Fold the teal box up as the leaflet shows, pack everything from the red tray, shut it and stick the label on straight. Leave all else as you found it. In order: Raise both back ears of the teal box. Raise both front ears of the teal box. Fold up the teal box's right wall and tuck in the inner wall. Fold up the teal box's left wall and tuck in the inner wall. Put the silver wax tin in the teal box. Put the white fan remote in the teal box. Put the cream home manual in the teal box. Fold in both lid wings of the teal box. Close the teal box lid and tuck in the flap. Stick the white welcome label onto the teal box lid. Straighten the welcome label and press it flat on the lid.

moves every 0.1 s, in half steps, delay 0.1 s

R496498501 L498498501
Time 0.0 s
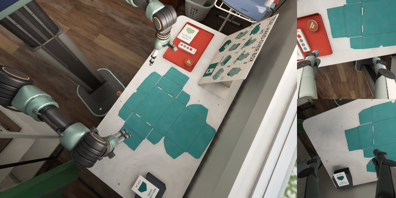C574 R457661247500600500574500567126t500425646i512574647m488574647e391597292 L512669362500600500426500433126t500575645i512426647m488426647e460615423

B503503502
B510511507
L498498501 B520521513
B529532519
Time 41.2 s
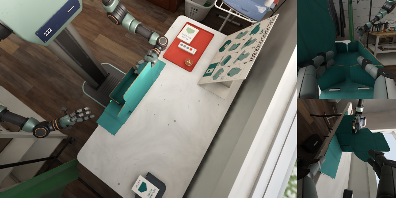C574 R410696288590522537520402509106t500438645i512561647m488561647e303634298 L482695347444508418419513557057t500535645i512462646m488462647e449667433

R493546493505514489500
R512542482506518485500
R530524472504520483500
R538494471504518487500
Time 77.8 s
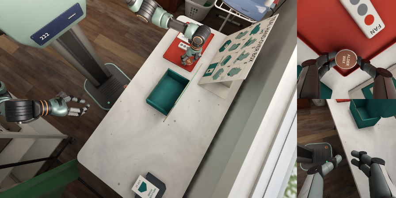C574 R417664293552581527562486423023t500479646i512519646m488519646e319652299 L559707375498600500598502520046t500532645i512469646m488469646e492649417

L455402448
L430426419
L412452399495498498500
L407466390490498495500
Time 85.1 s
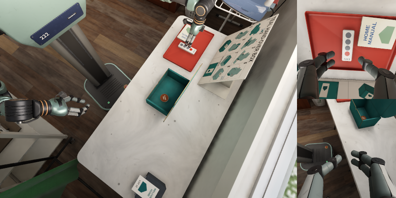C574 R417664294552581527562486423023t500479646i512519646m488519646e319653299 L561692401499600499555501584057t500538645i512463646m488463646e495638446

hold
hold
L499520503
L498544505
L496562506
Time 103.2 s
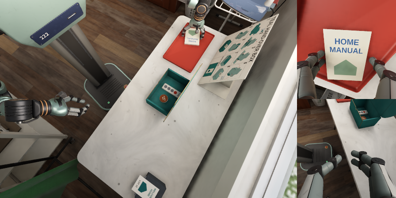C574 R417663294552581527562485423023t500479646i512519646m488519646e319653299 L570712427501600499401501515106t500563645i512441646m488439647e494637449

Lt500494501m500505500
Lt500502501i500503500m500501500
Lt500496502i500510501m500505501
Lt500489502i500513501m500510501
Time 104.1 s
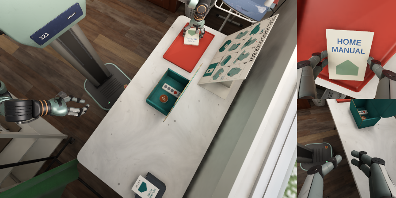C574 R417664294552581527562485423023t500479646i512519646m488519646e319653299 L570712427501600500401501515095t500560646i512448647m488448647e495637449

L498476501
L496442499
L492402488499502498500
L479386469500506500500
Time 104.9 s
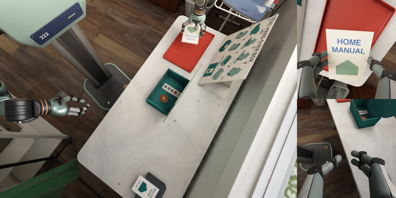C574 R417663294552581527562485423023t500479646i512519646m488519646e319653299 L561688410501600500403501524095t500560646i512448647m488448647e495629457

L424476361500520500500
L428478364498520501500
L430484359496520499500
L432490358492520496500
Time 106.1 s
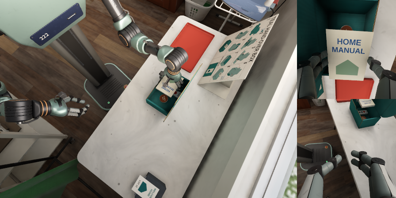C574 R417664293552581527562486423023t500479646i512519646m488519646e319653299 L523686326500600499418501558095t500560646i512448647m488448647e471654383

L490510484
hold
hold
L501498502
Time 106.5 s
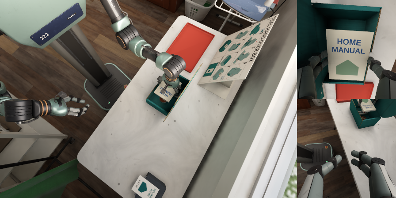C574 R417664294552581527562485423023t500479646i512519646m488519646e318652299 L521688322500600500418500558095t500560646i512448647m488448647e469652378

hold
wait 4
L501498504
hold
hold
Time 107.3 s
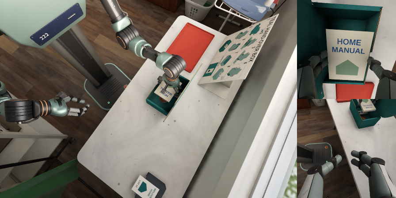C574 R417664293552581527562486423023t500479646i512519646m488519646e318652299 L522688322500600500418500558095t500560646i512448647m488448647e469652378

hold
L507514495
L516534490
L513556494
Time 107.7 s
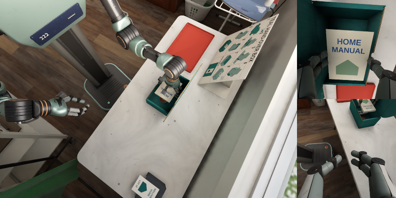C574 R417664293552581527562485423023t500479646i512519646m488519646e318652299 L523691321500600500418500558095t500560646i512448647m488448647e469652378

L504566499
L499562503
L499544503
L499530503
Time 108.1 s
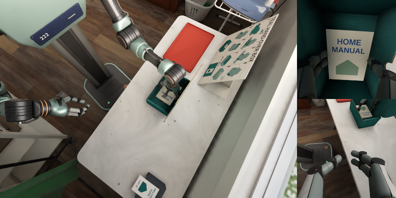C574 R417664293552581527562486423023t500479646i512519646m488519646e318652299 L524703321500600500418500558095t500560646i512448647m488448647e470652379

L499522503t500487501i500510500m500510500
L501512502t500496500i500503500m500503500
Lt500501500i500499500m500499500
Lt500502500i500498500m500498500
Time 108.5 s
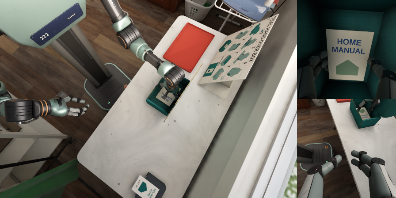C574 R417664293552581527562486423023t500479646i512519646m488519646e318652299 L524708321500600500418500558096t500561645i512448647m488447647e470652379

Lt500503500i500497500m500497500
Lt500503500i500495500m500495500
Lt500502500i500492500m500492500
Lt500499500i500492499m500492499
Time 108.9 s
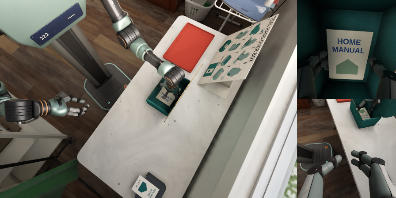C574 R417664293552581527562486423023t500479646i512519646m488519646e318652299 L524708321500600500418500558104t500565645i512444647m488444647e470652379

Li500493499m500493499
Lt500498500i500495499m500495499
L499498503
hold
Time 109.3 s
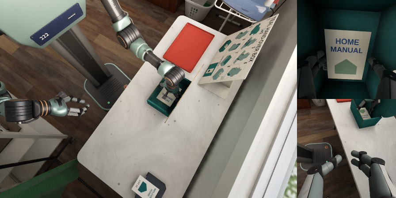C574 R417664293552581527562486423023t500479646i512519646m488519646e318652299 L524708321500600500418500558109t500563645i512437646m488437646e470652379

Li500499500m500499500
Lm500501500
Li500501500
R501498497 L499494503t500496501i500503501m500503501
R516498480500502500500 L499468503t500490502i500508502m500507502
R536498458 L501438502t500485502i500512502m500511502
R556498434500504500500 L500408500494502502500t500487501i500511501m500511501
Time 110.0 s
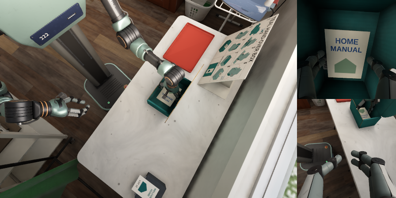C574 R418664292552581527562486423023t500479646i512519646m488519646e321654299 L524705321500600500418500558102t500558646i512439647m488439647e470652379

R566498422500506500500 L501394502487504506500t500502499i500502499m500502499
R567496420500506500500 L498392505470510517500t500500498i500506498m500507498
R565496425498506501500 L494400506453516525500t500498499i500507499m500508499
R562496428498506501500 L488410508447520529500t500493499i500510499m500510499
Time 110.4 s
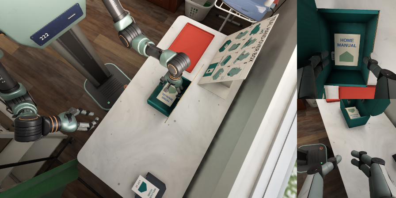C574 R431664276553580526560486421023t500479646i512519646m488519646e344660297 L524685320495599489420503560086t500551646i512449647m488449647e474651381

R563496425497506499500 L485410505443520530500t500491500i500512500m500512500
R551498438 L484426503453516525500t500492500i500512500m500512500
R535498454498504501500 L486446503466510518500t500494500i500512500m500512500
R517498475 L490470501481506511500t500492500i500512500m500512500
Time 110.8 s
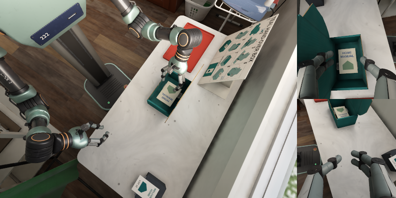C574 R444663261554580524557486419023t500479646i512519646m488519646e361657292 L521667321474586457428512568063t500542646i512462647m488462647e484651396

Lt500488500i500512500m500512500
L498496501t500488500i500512500m500511500
Lt500487500i500505500m500505500
Lt500494500i500504500m500504500
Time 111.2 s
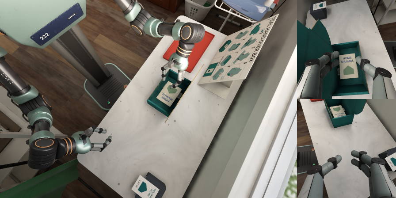C574 R446663257554581523556486419023t500479646i512519646m488519646e365656291 L520663320469581450429515569037t500530646i512476647m488476647e486651399

Lt500494500
Lt500495498i500505499m500505499
L498500501t500498500i500501500m500501500
Lt500499500
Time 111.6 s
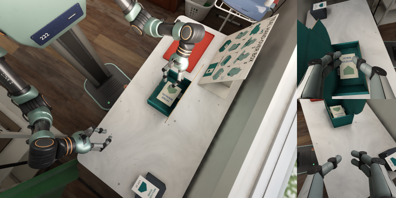C574 R446663257554581523556486419023t500479646i512519646m488519646e365656291 L520663320468581450429514569024t500521645i512481647m488481647e486651399

hold
L498498501
hold
B500501502
B499505513
B498513531
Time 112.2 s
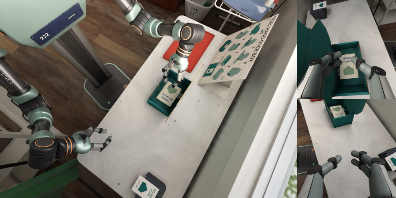C574 R446663258554581523556486419023t500479646i512519646m488519646e365656291 L520664320469581450429514569022t500520645i512481647m488481647e486651399

B496520549
B496525560
B495525562
B496522554
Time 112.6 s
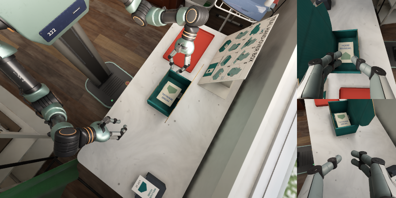C574 R466663272551581530566486426023t500479646i512519646m488519646e381656296 L531664344475581447421514559022t500520645i512481647m488481647e488651418

B497516541
L493494493500500500500 B499508522
hold
hold
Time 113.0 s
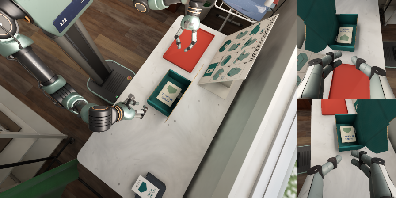C574 R485663291546581535575486435023t500479646i512519646m488519646e397656302 L540664370482580444414514549022t500520645i512481647m488481647e488651437

hold
L498498504
hold
hold
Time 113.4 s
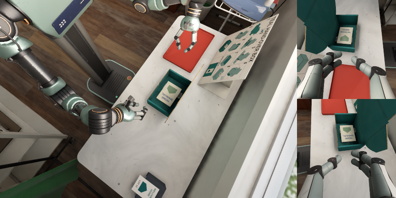C574 R484663289547581536575486435023t500479646i512519646m488519646e397656302 L540663368482581444414514549022t500520645i512481647m488481647e488651436

hold
hold
R518482495507500493500 L509480483492498505500
R541462491517502487500 L521462464483498509500
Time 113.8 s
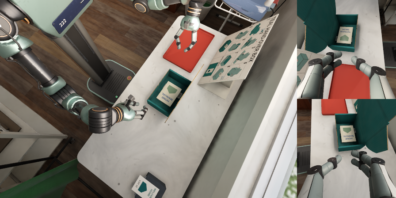C574 R484663290547581536575486435023t500479646i512519646m488519646e397656302 L540663368481581444414514549022t500520645i512481647m488481647e488651437

R563442487524504480500 L534444445473498516500
R575434484528504476500 L539434433467496519500
R583426481532504473500 L542426426464494521500
R583430483532504471500 L542430424464494521500
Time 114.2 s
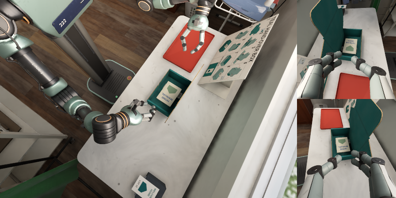C574 R497653287557568547572487431023t500479646i512519646m488519646e404650297 L546653357475567431412513545022t500520645i512481647m488481647e494643431

R585448485530504473500 L542448422465496519500
R585470487528504476500 L542470424467496517500
R567490490521504482500 L531490441477496514500
R546500494513504487500 L521498458485496509500
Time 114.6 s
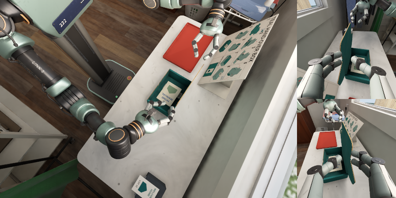C574 R515642284568544558568490427023t500479646i512519646m488519646e415642295 L555642341469544416409510540022t500520645i512481647m488481647e502631422

R520502498505502494500 L506500481492498503500
hold
L496498502
hold
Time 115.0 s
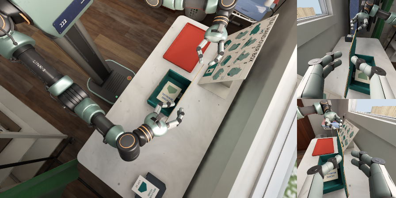C574 R522642283571536560567491426023t500479646i512519646m488519646e418639295 L558641335468537413408509538022t500520645i512481647m488481647e504626418

hold
hold
R503504514 L487502491
R510508525 L476506480
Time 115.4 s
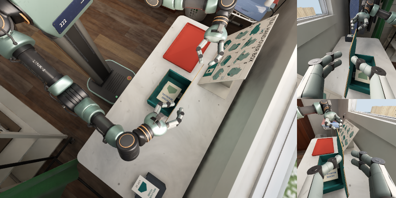C574 R522642283572537560566491426023t500479646i512519646m488519646e418639295 L558642335468537413408509537022t500520645i512481647m488481647e504626418

R515512531 L472512472
R516510529 L474512472
R512508525 L480510476
R509506517t500505500i500496500m500496500 L485506483t500496500i500504500m500504500
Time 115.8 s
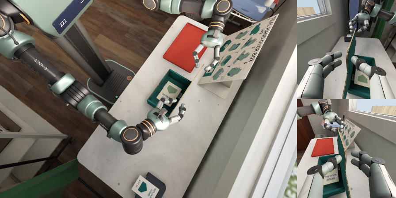C574 R525644288572537560566491426023t500479646i512519646m488519646e420641299 L554644330468537413408509537022t500520645i512481647m488481647e501629415

R503502510t500506500 Lt500495500i500505500m500505500
Rt500506500i500495500m500495500 L494500500t500495500i500505500m500505500
Rt500506500i500495500m500495500 Lt500495500i500505500m500505500
Rt500506500i500495500m500495500 Lt500495500i500505500m500505500
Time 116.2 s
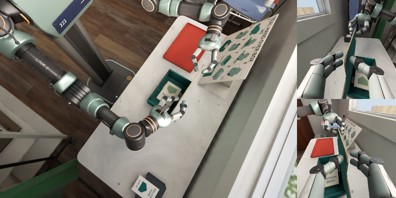C574 R526645290571537560566491426014t500485646i512515646m488515646e421641301 L552645327468537413408509537014t500516645i512485647m488485647e499630414

Rt500506500i500495500m500495500 Lt500495500i500505500m500505500
Rt500506500i500495500m500495500 Lt500495500i500506500m500505500
Ri500495500m500495500 Lt500495500i500506500m500505500
R498498502500500498500t500501499i500498500m500498500 L496498502498502498500t500497500i500501500m500503500
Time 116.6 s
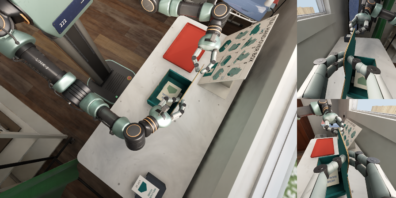C574 R526645290571537560566491426002t500491646i512510647m488510647e421641301 L552645327468537413408509537002t500510645i512490647m488490647e499630414

R491504507493496489500t500511495i500493497m500493497 L491502507491506491500t500491495i500508496m500508496
R483508513484492477500t500521488i500486493m500486493 L481508512484510477500t500482489i500516491m500515492
R473514518469486462500t500527483i500480489m500480489 L471514518477514460500t500475484i500522488m500520489
R468520523458480451500i500480489 L466520525469518446500i500521489
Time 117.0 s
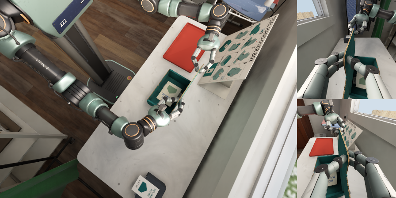C574 R525646291573534560567482428000t500493645i512509647m488508646e418644301 L551646328468534412410519540000t500507645i512492647m488493646e498632415

R469528519454482448500i500479489 L470526525467518439500t500477486i500522489
R475534514450484448500t500525485 L476534520466516435500
R483538509448486450500 L483538515468514434500
R487542507446488448500 L485542513468512432500
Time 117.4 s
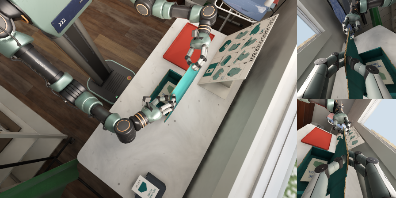C574 R518648296576525560560438450000t500494645i512508646m488507646e410651305 L545648332470526408433562540000t500506644i512492646m488493646e492643421

R489540507446490450500 L487540511472510432500
R489540507444492450500i500482491m500479490 L489540509472508432500
R492540505444496450500 L493540507472506430500i500519490m500521489
R498540500444498450500 L496540504474502430500
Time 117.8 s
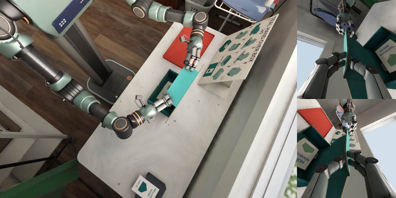C574 R516656298580519556533407485000t500494645i512507645m488509646e404657308 L542656334474519405475593526000t500507644i512494646m488492646e486650426

R502540498444500450500 L502542500474500430500
R506538496444502452500 L506540498474498432500
R509536493448504454500 L508538495473496436500
R509530493456504457500 L510534495475496444500
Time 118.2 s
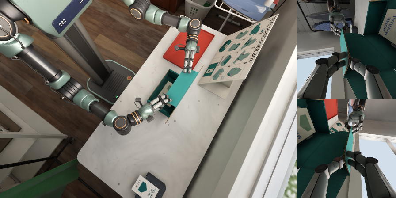C574 R517663297586510550497403524000t500493645i512507645m488508646e400660312 L542663334481510402524597505000t500507645i512494646m488492646e483653427

R507524493467502467500 L510526495481496459500
R508516495478502476500 L508518497486498473500
R504510498489502487500 L504514500493498485500
R502506498493500493500 L502510500495498490500
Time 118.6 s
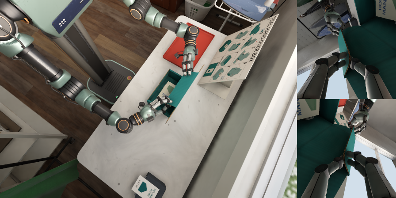C574 R518667296588500547474416547000t500493646i512507645m488508646e402660313 L544667333484499401553585491000t500508645i512494646m488492646e483652425

hold
hold
hold
R496494502507500509500t500514493i500491497m500489496 L496498504507502509500t500487493i500509496m500510496
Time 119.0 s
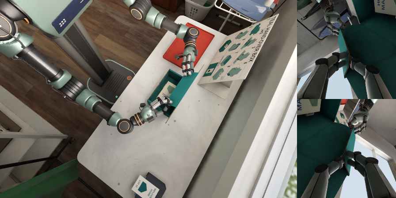C574 R519668296588497548471418549000t500493646i512507645m488508646e402659313 L545667332485497401556582489000t500508645i512494646m488493645e484651425

R492486505515498517500t500501500i500499500m500499500 L493490507512502519500t500499500i500501500m500501500
R491480507518498519500t500499500i500501500m500501500 L491484509514502523500t500501500i500499500m500499500
R489478507518498519500t500498500i500503500m500503500 L491480511514502525500t500502500i500497500m500497500
R482478501518498519500t500497499i500504500m500504500 L493480517512502525500t500503499i500497500m500496500
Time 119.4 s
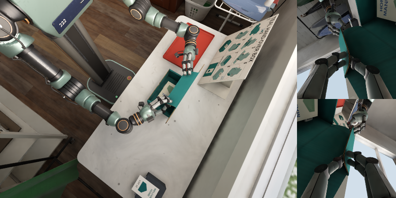C574 R518666296587501548478412542000t500491647i512508646m488509646e401660313 L544666333483501401548588493001t500510646i512492646m488492646e483653426

R475482494520498518500t500491499i500509500m500508500 L496484524512502525500t500508499i500492499m500492500
R467486487520498518500t500490499i500512500m500508500 L501486536512502525500t500509500i500490499m500492500
R462488481522498522500 L508486544512500527500i500491499
R464488473527506530500i500505501m500504501 L514486543519492533500i500494500m500496501
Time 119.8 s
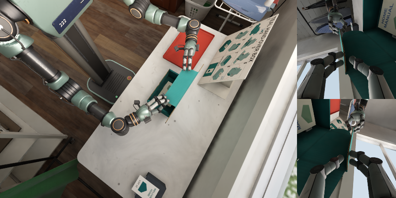C574 R513663295586507550490405529016t500483646i512517646m488515646e397661311 L543663338481507402530595501016t500517645i512483646m488485646e482654430

R469486468530516542500i500500501 L519486541530484542500i500497500
R477482466530524550500i500498500 L523484534538476547500t500501500i500501500
R481482463533530557500 L529482530542472549500i500503500
R485486459535532563500 L534484527546468552500
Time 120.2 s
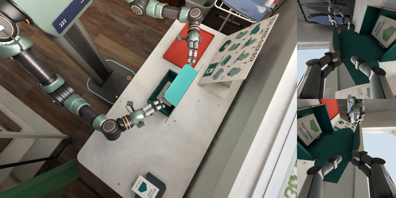C574 R507660289587522544520402509023t500480645i512521647m488519647e390660306 L548660346487522403501598522024t500520645i512477646m488481647e483654437

R490488453538536567500 L542486525551466558500
R500490448538536569500 L547492516553464560500
R510494447540538571500 L551496508553462562500
R516500453538536567500 L550500500551464558500
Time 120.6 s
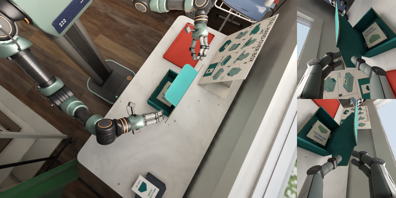C574 R505659278579552533561424476023t500480645i512520646m488519647e396655300 L556659351495552415457576549023t500520645i512480646m488481647e490648435

R519504460535532561500 L546502494546468552500
R520504474528526552500 L533504489540474543500
R519502488521520540500 L517504487531480534500
R516500499514514529500 L505502486522484524500
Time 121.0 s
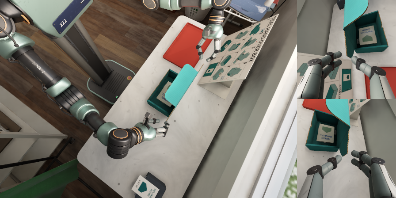C574 R509661269558575534576466445023t500480645i512520646m488519647e414642295 L566660351487575435423534554023t500520645i512480646m488481647e501631421

R510500503510510519500 L499500490515490515500
R504500506505506512500 L496500494509494507500
L496498498
hold
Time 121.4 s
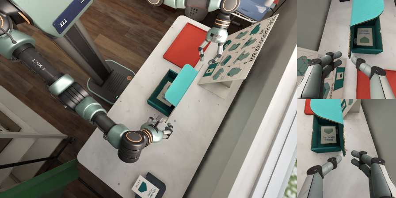C574 R511661269547580536576484437023t500480645i512520646m488519647e422635295 L567661348482580443415517550023t500520645i512480646m488481647e505621415

R498498502
hold
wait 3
L494496502
hold
